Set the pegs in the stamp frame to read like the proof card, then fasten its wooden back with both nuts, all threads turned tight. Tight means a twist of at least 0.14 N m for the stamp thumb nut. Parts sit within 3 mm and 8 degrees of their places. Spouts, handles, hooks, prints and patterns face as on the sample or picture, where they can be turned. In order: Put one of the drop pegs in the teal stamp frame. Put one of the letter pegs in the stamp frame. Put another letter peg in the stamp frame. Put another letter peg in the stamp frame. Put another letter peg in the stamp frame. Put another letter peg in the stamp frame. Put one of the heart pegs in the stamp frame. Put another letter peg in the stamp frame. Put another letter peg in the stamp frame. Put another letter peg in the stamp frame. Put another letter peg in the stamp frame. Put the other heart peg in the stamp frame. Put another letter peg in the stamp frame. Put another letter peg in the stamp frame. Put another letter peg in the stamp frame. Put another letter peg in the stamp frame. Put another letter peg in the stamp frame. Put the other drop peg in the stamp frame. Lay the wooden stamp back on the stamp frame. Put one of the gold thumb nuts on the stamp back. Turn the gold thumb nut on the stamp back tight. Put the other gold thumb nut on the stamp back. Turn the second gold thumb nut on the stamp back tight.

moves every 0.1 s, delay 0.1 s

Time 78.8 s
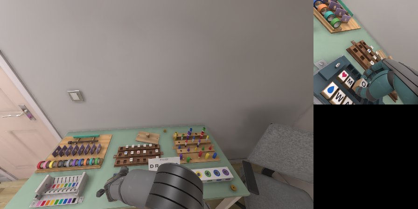C532 R457662319500600500492500600017t513525604i518554605m503554605e509557269

hold
hold
R501502500500499500500
R502505500500497500500
R502507500
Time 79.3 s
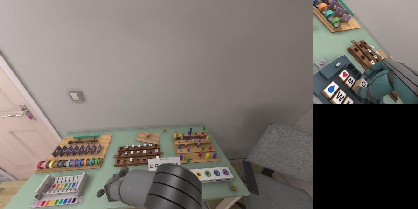C532 R457663319500600500491500600017t513525604i518554605m503554605e508558269

R502507501
R501506501
R501506501
R501507501
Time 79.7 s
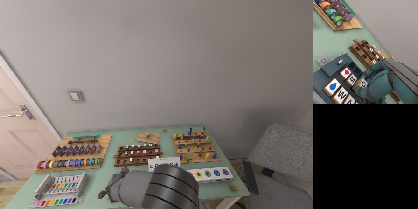C532 R457665319501600500490500599017t513525604i518554605m503554605e507558269

R501508501
R501507501
R501506500
hold
